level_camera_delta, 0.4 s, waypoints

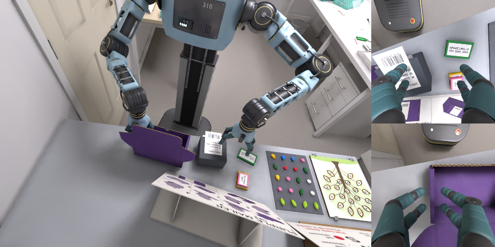R -122 726 459, 0 100 -1, 97 0 -25, 29, tips 19 -23 130, 19 22 131, -19 22 131, -19 -22 131. L 283 688 404, 0 100 0, 91 0 -41, 99, tips 18 58 131, 19 -57 131, -19 -58 131, -19 58 131. Base. Camera 1582, 8 81 58, 99 -10 0

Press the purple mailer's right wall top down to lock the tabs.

R484482502501500500501t500499500i500501500m500501500r500499500 L583523502500508500501t500500500i500500500m500500500r500500500 B500500500
